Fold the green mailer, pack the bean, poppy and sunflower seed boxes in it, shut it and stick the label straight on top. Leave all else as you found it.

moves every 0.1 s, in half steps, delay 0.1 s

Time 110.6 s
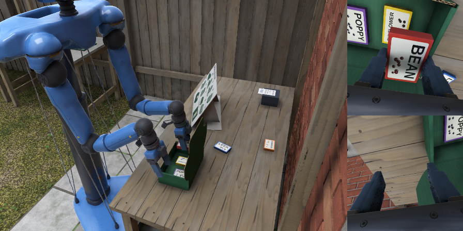C535 R479722462531594486543500590068e395704493 L506738519519598494534500594054e439702576

hold
L500498500
R500498500
hold
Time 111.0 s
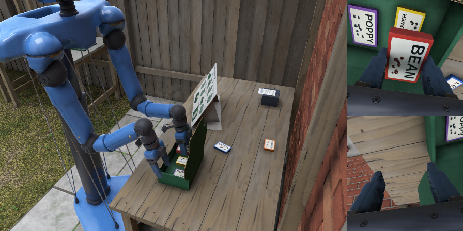C535 R479722462530594485543500590068e394704493 L505739515516598494533500594054e441701573

hold
L502516499500504500500
L504534500500506500500
L503548501500506500500
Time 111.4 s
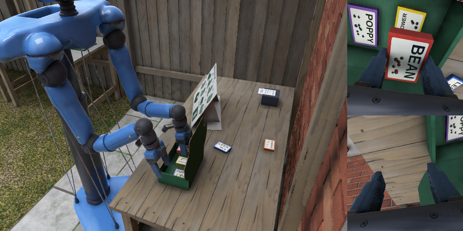C535 R479722462530594485543500590068e395704493 L506740514516598494534500594054e441701573

L500556500
L500556500
L500546500
L500532500
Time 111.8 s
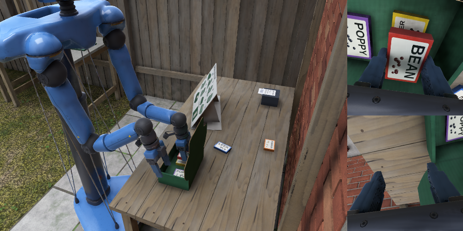C535 R479721462530594485543500590068e395704493 L506752514516598493537500593054e440701574

L500520500
L500510500
L498504501
hold
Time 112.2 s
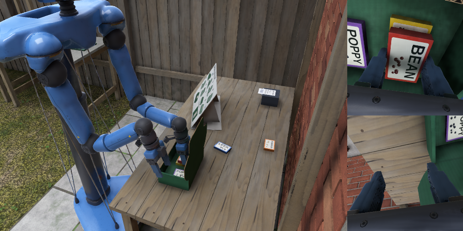C535 R479721462530594485543500590068e395704493 L506758514516598493537500593054e440702575

hold
L500500500500500500514
hold
hold
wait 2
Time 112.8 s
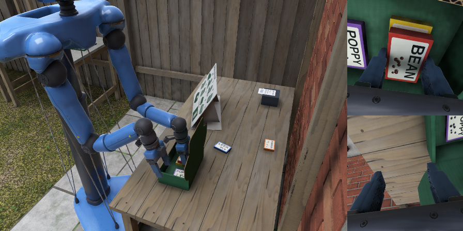C535 R479721462530594485543500590068e395704493 L506758514516598493537500593060e440702575

hold
R500502496502500499500 L500494500
R499512476512508501500 L500470500
R500522451523516502497 L500442500
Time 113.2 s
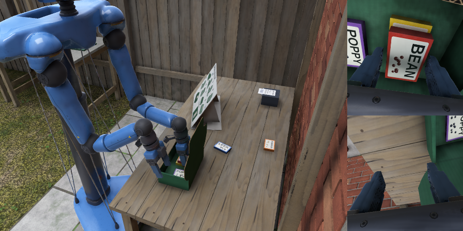C535 R479722461530594487543499590068e395704493 L506757514516598493537500593068e440702575

R502530432536524505500 L501418506502504499500
R505530424543532505500 L503406519502512499497
R510520430544536507500 L511422550502528495500
R515508445542538508500 L519446582501544493500
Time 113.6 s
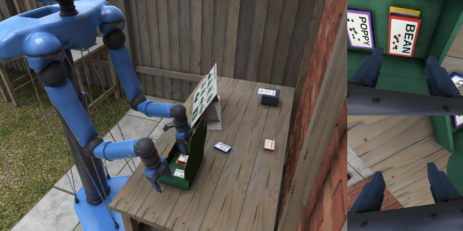C535 R480728446526596508561477575065e400701483 L507738517517598492543500590068e441701575

R517494462542538508500 L530462597498548492500
R519482475542538508497 L541470596496548491497
R523474484541538511500 L552476586493550490500
R526468494541538511497 L558480572491552491497
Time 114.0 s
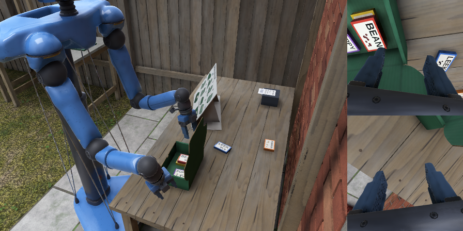C535 R484727438526591532581462543062e408694470 L515730538519597483573498569062e439704584

R530460505543540510500 L559486551492554493500
R532454515543538510500 L554490531495554494497
R536446527543536510500 L545494514497556495500
R537438539544536512497 L538496501499556498497
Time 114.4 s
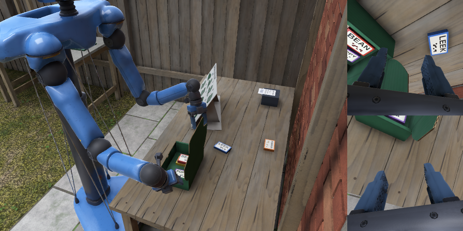C535 R491717440531579552592461504059e414688462 L527727548514594470594497533056e447702588

R537432553546532515500 L532498493501556502500
R538428564547528519500 L526498489501556502497
R539428574547524523500 L523498484504556503500
R536432582544518525500 L520498481504554503497
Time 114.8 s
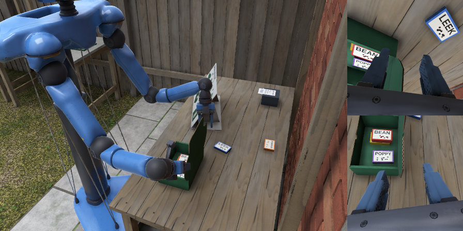C535 R500702453536562569593478471056e418684461 L534727546499595467600498490050e459696586

R528446571535510521500 L514498484504542503500
R516464550524504517500 L508500489503528501497
R505482524 L502498495500514500500
R499494507504500503500 L499498498500504500500
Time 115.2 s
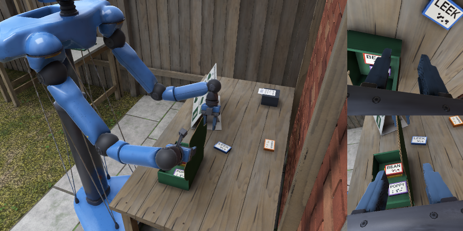C535 R505692466533551580592500462056e422682464 L537727543488595471593500463044e469690582

hold
hold
R507510514500500500494 L492504488495500503495
R513522531 L485508474487500506500
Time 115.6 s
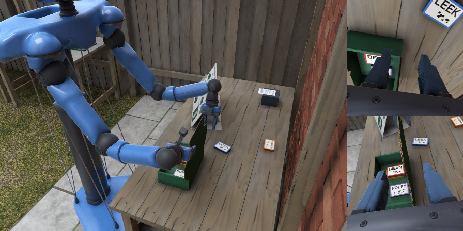C535 R505692467533550580592500462056e423682464 L537727542488595471593500462039e469689582

R517530547500498500500 L479510461481498507494
R519534556500498500494 L476510456478498509500
R514528547 L479508461480498510494
R509520531500500500494 L485506474487500506500
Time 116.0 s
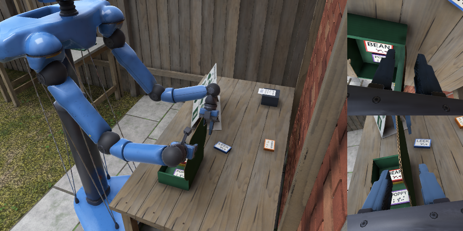C535 R509699477531550581593501463044e423685469 L532729534482589458593501463027e467691582

R505510515 L491502487494500501494
R502502504500500500494
L500498500498500501494
R500498500500500500494 L500500500
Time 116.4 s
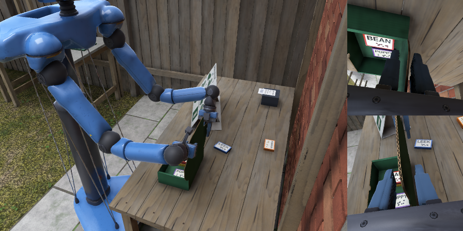C535 R510701480532550581593501463032e423686471 L530730531481587454593500463015e466691582

L500500500500500500495
R500500500500500500494
L498500501500500500497
R497500499500500500494
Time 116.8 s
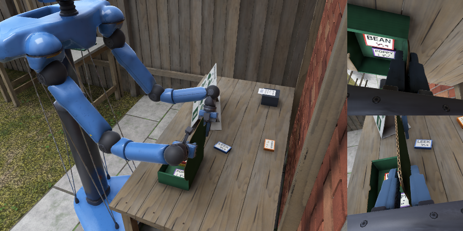C535 R510701480531550581593501463020e423685471 L531730531481587454593501463007e466691582

L498500501500500500497
R500498500500500500495
R500498500
R500498500500500500497
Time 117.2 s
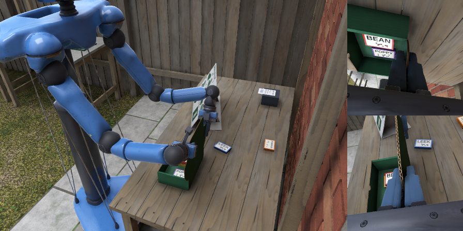C535 R510701480531550581593501463008e423685471 L531730531481587454593500463006e466692582

hold
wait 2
R498500501499500498500
R496500502497500490500
R493500504493500481500
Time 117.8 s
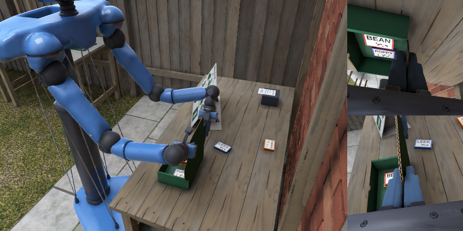C535 R510701480532550580593500463007e423686471 L531730531481587454593500463006e466691582

R491500504489500470500
R491502504486500462500 L498500501500500500500
R491502504483500457500
R491504504480500452500 L500500500
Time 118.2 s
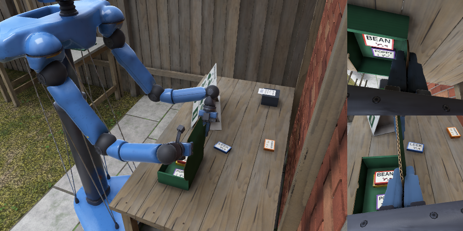C535 R509701481542549576591478464007e416691474 L530730531482587453593500463006e466692583

R491506504480498447500
R491506504479498444500
R491508504479500444500
R491510504479500444500
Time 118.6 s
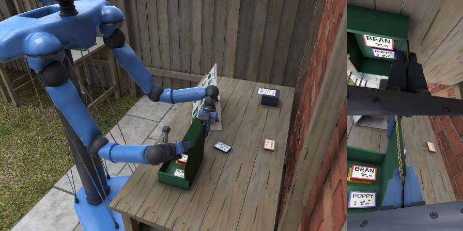C535 R507702481560540569575440470007e405699480 L531730531482587453593499463006e466692583

R493510504477500444500
R495512503477500444500
R496512502479498444500
R496512502478498446500
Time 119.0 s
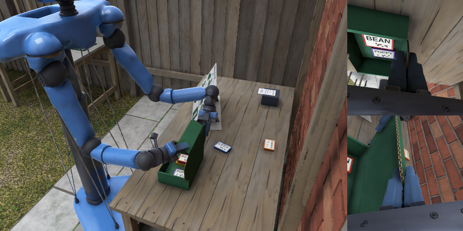C535 R505704482574523564542411483007e395704486 L531730531482587453593499463006e466692583

R496512502479500448500
R498512501480500450500
R500510500480500450500
R500510500481500453500
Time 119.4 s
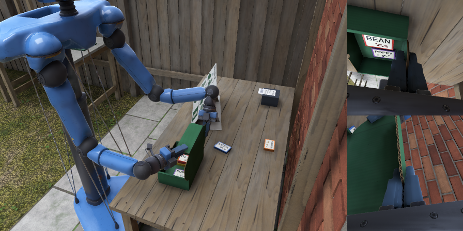C535 R504706482579502562504400498007e390705488 L531730531482587454593499463006e466692582

R502508499482500460500
R503508501485500465500
R503504501490500476500
R501502502494500487500
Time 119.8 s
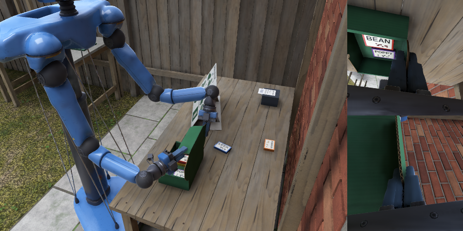C535 R505708482576485563472404511007e393704487 L531730531482587454593500463006e466692582

hold
hold
R498500501499500498515
hold
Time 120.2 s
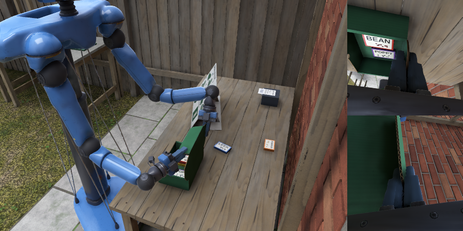C535 R505709482576482563467406513007e394704486 L531730531482587454593500463006e466692582

R500500500
hold
hold
hold
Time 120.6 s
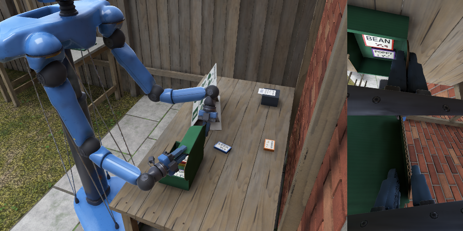C535 R505709482575482563467407513022e394704486 L531730531482587454593499463006e466692582

R496502497499500503523
R476502483504500512500
R451502464509500522514
R428496444509498531500
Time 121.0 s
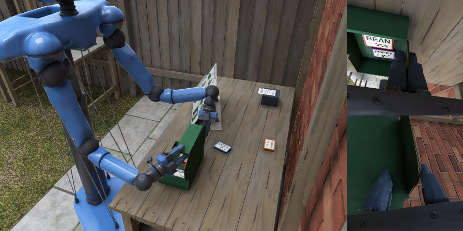C535 R501709480576485563473404511050e392704487 L531730531482587454593500463006e466692582

R421492434505494533500
R446500446485482519500
R479508461464470500500
R499512471455464486500
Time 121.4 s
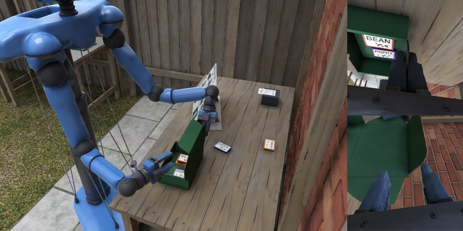C535 R488709468572503569488402516050e387705484 L530730531482587454593500463006e466692582

R505514478454464483500
R505514479453464481500
R505516479453464481500
R507516479453466481500
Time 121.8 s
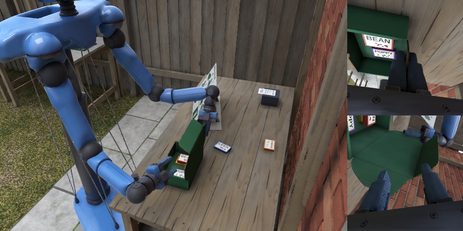C535 R488712462552522582468415543050e400698471 L530730531481587454593500463006e466691582

R509516478453466481500
R508516476453466481500
R508516476453466481500
R511518477453466481500
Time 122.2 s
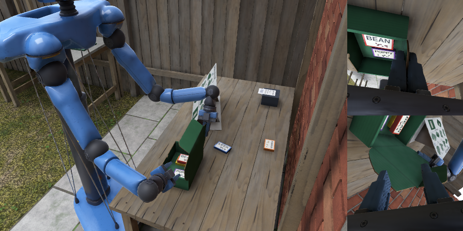C535 R490716457535545582443441557050e410691464 L530730531481587454593500463006e466691582

R511518477454466483500
R513518478453466481500
R515518481453464481500
R518518487453464481500
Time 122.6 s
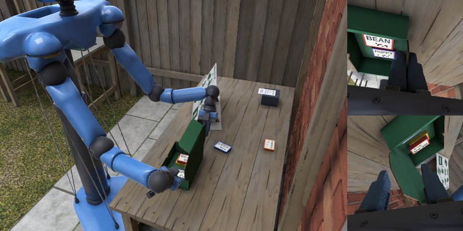C535 R493720452523569569422471555050e417685462 L530730531481587454593500463006e466691582

R523522497455468482494
R533530526462474483500
R537536551471480487500
R528530553484488495500
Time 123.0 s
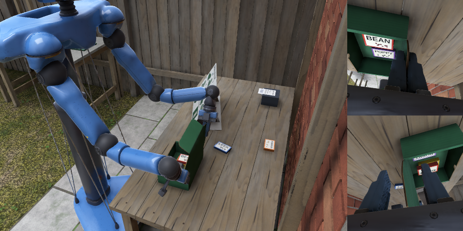C535 R499726455519585550408497540050e421685467 L530730531481587454593500463006e466691582

R518518540495496498494
R507510523
R501502506502502499494
hold
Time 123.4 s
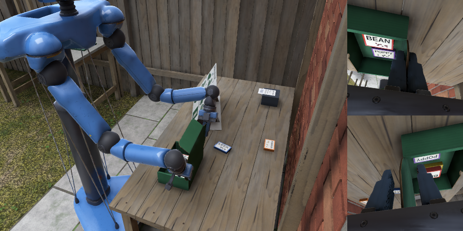C535 R502730462518587546407500537033e422687473 L530730531481587454593500463006e466692582

R500498500500500500494
hold
R500498500500500500494
hold
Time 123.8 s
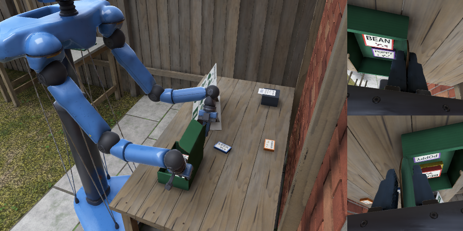C535 R502730462519587546407500537021e422687473 L530730531481587454593500463006e466692582

R500500500500500500494
hold
R500500500500500500495
hold
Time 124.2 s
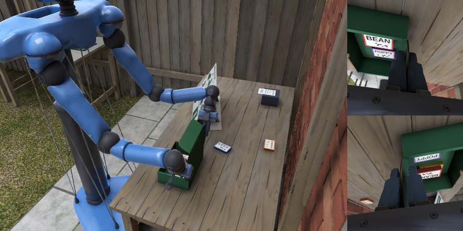C535 R502730462519587546407500537009e422687473 L530730531481587454593500463006e466692582

R500498500500500500497
hold
hold
hold
R498500501500500500497
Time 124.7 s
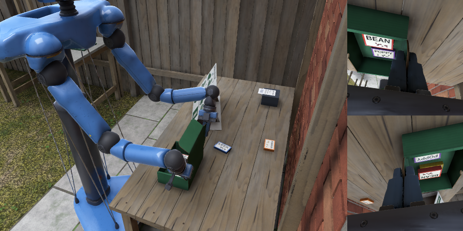C535 R502730462519587546407500537006e422687473 L530730531481587454593500463006e466692582

hold
hold
hold
R498498501500510500500 L496500502500490500500
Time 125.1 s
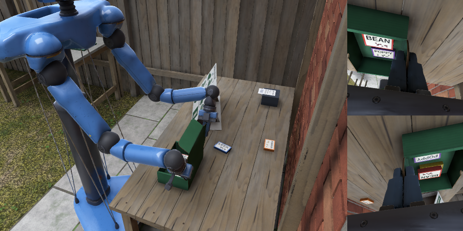C535 R502730462519587546407500537006e422687473 L530730531481587454593500463006e466692582

R495498503500520500500 L492500502500480500500
R489498505500528500500 L488498504500472500500
R488498508500534500500 L488498504500466500500
R488500508500540500500 L486500503500460500500
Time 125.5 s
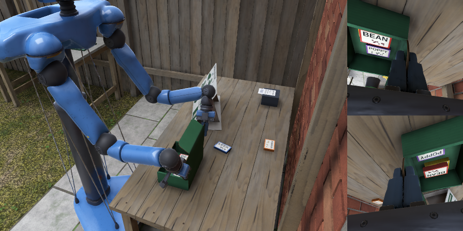C535 R501730462526587542415500552006e417691475 L529730532489587451598500479006e462695584

R489500510500544500500 L485500501500456500500
R488500512499546498500 L484500499500454500500
R488500512499548498500 L481500498499450498500
R489500514498550496500 L480500496498450496500
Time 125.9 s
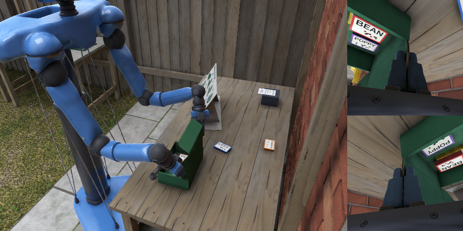C535 R498730465539586531437500578006e408698481 L526730532507586450599499513006e451700586

R488500517497550495500 L480502496497450495500
R489502519498550492500 L481502494496450496500
R491502518498550492500 L481502494496452496500
R493502517500548491500 L482504491495452494500
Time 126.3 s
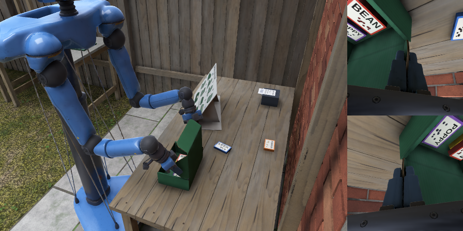C535 R496730468552584513472503596006e396704489 L522730531529584455587497550006e437705589

R495504518500548491500 L482504491495452494500
R495504518501550488500 L484504490492452493500
R495504518501548488500 L483506488489452492500
R495504518502544486500 L484506490489454492500
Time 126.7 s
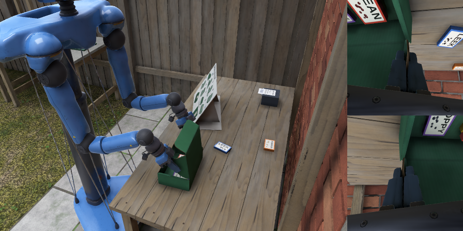C535 R495731472559580491510504599006e387706496 L518731529549580465562496579006e427707592

R497506517502540486500 L488506490488458490500
R498506514501536484500 L488508490488464488500
R495508513500532482500 L487510493487470487500
R494512510497524477500 L487514497486478480500
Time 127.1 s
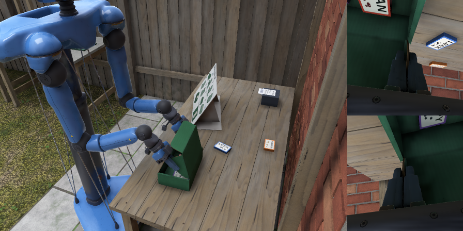C535 R494732476563573473539500592006e380707499 L515732527564573476535500594006e421708594

R490514507495514471500 L487516500485486474500
R487516506491506469500 L488520504486492471500
R487518504488502468500 L489522505485496470500
R490518503487502469500 L490522507487500469500
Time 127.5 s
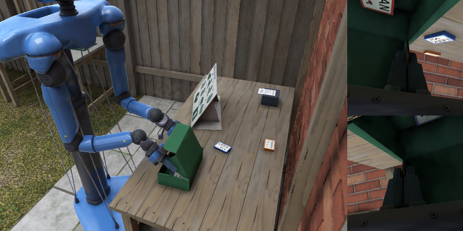C535 R492736477575555463547494588006e370708500 L512735527580555475526505596006e414708601

R492518502488502472500 L492522506488500472500
R494516501491502478500 L494518505491500478500
R496512502494500483500 L495516503494500483500
R498508501495500489500 L496512502495500489500
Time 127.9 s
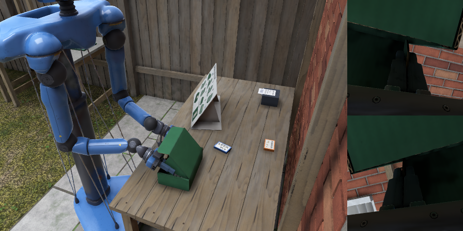C535 R490739478585535460546492589006e362708500 L511739528589535471528507596006e409707607

R500504500
R501502502500500500500 L501506502498500501500
R501500502500500500500
hold
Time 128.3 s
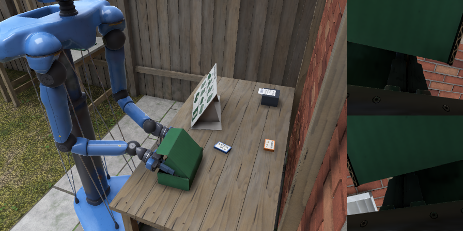C535 R490740478586531459545492589006e361707500 L510740528590531470529508595006e409707608

hold
R500500500501500502514
hold
hold
hold
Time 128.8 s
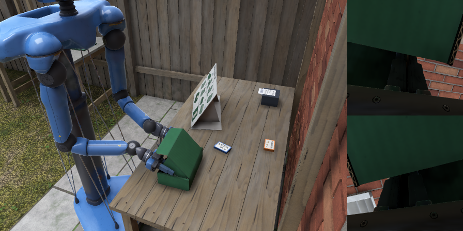C535 R490740478586531459545492589020e361707500 L510740528590531470529508595006e409707608

R496500502
R474500511
R443500520498500501503
R414496525493494508500
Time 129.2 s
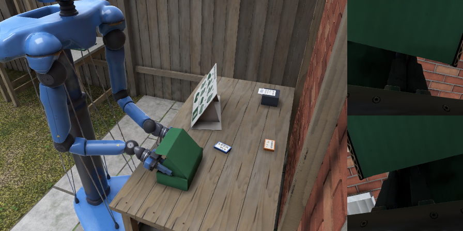C535 R486740480586532459545492589023e359707500 L510740528590531470529508595006e409707608

R401490520485490519506 L501504502501498502500
R417482490476498532500
R444474459470504544507
R465466444467508550500
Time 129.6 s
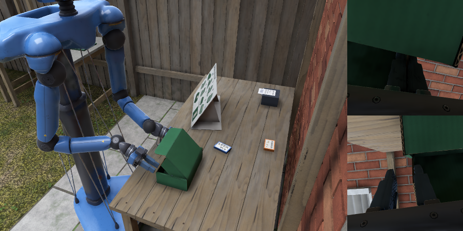C535 R467737480580541457542512590036e342703497 L510740528590531470529508595006e409707608

R477458440467506550509
R496436451472494547500
R510412466480482546508
R519398479486474543500
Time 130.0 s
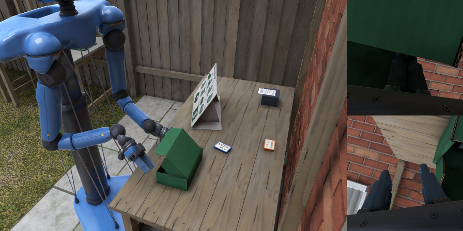C535 R463725469563557447529545584052e346704500 L510740528590531470529508595006e409707608

R524400490487468542504
R533422513488460539500
R539450539488454535500
R542474557486450531500
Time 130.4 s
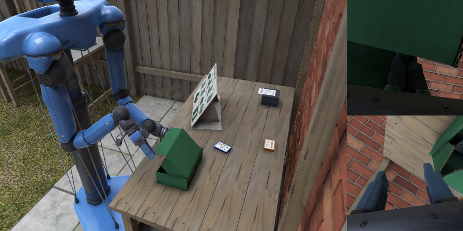C535 R469706470557571458490557582057e366708501 L510740528590531470529508595006e409707608

R545486567487448529500
R545492572489446528500
R543496573489448528503
R544504581489450528500
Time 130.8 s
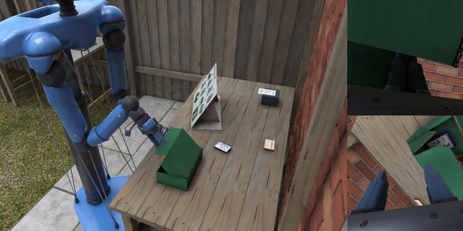C535 R478703485554580473447557563057e383707500 L510740528590531470529508595006e409707608

R547512590490454529500
R545530591494462532500
R540548585498470532500
R527550558504482525500
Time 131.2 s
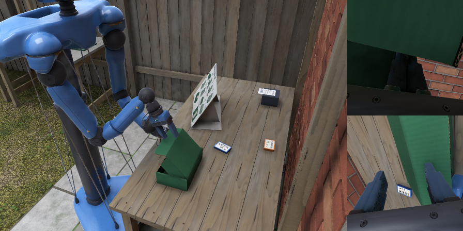C535 R488708505540590483419544538060e400703504 L510740528590531470529508595006e409707608

R512542528504494513500
R502524508503500505500
R500508500
hold
